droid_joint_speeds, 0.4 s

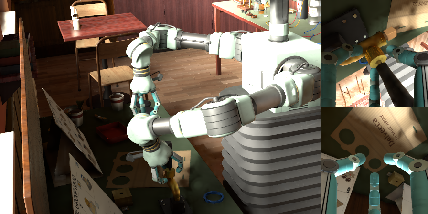R joints 96 40 -89 109 -122 115 120, 471 -182 225, 0 -1 -100, 0 100 -1, 36, tips 0 -26 146, 23 13 147, -23 13 147. L joints 93 31 -110 86 -79 85 -59, 461 102 125, -38 -33 -86, 24 -94 25, 46, tips 0 31 146, 27 -15 147, -27 -15 147. Torso joints 385. Base. Camera 791 1542 952, -20 -91 -37, -97 24 -7

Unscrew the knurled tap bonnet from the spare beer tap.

[0.00, 0.00, 0.00, 0.01, 0.00, 0.00, 0.01, 0.74, 0.000, 0.000, 0.000, 0.000, 0.000, 0.000, 0.000, 0.000, 0.000, 0.16, -0.66, -0.38, -0.44, -0.33, 0.71, -1.91, 0.68, 0.000, 0.000, 0.000, 0.000, 0.000, 0.000, 0.000, 0.000, 0.000, 0.000, 0.000, 0.000, 0.000]
